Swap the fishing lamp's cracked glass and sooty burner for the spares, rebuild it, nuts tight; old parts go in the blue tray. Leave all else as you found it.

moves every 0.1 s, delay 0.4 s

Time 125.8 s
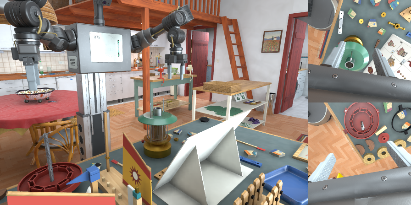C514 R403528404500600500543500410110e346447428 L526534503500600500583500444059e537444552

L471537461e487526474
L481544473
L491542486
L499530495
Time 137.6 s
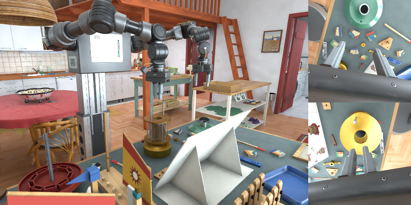C514 R505554475500600500417500556015e444467456 L573549537500600500583500444060e557461590

hold
hold
hold
R499515500
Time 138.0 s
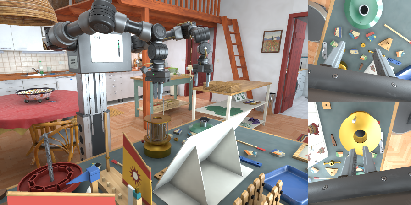C514 R504554475500600500417500556015e443467456 L573549538500600500583500444060e557461590

R499528500
R498543500
R498548499
R498549499e518530522
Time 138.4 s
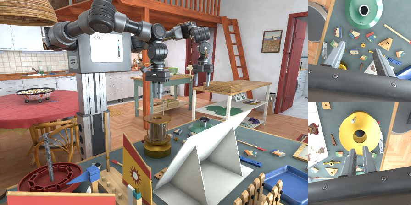C514 R504554475500600500417500556015e443467456 L573549538500600500583500444060e557461591

R498543499
R498528499
R497517500499500500515
R498506500
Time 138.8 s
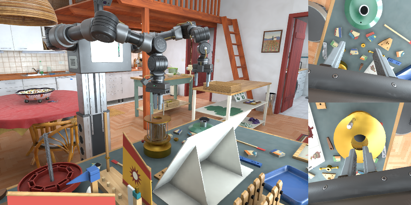C514 R504570475500600501418500557015e445476456 L573549538500600500583500444060e557461591

hold
R498501499
hold
hold
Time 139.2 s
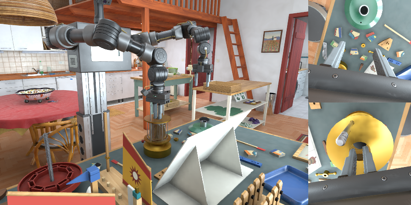C514 R504580475500600500417500556015e447484458 L573549538500600500583500444060e557460590

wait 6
R498492498
R498483498
R498474499
R498470499
R497467499
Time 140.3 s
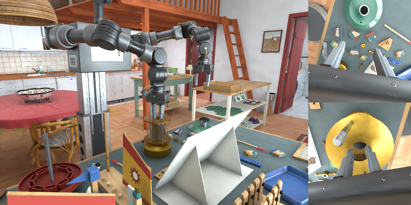C514 R504580476500600500417500556026e447484458 L573549538500600500583500444060e557460590

R498467499
R498468499
R498467499
R497465499e507472518
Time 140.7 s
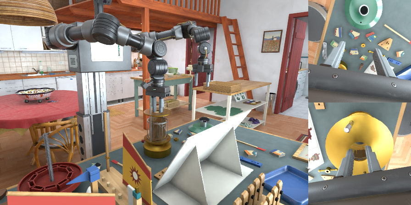C514 R504570475500600500417500556026e446478457 L573549538500600500583500444060e557460590

R493464499e504465518
R476468498e495467505
R458476497e484469492
R445493496e479478484
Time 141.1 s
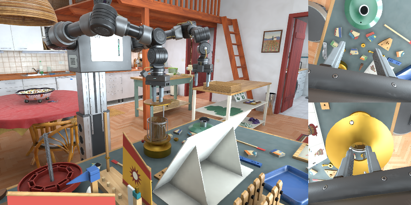C514 R504557475500600500417500556026e444470456 L573549538500600500583500444060e557460590

R441511495e480491482
R445529496
R453540496
R462550497
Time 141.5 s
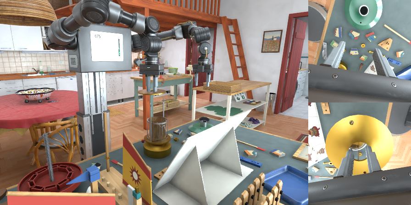C514 R495546475500600499417501556026e438457452 L574549538500600500583500444060e557460590

R469554498
R476558499
R481560498
R486561498
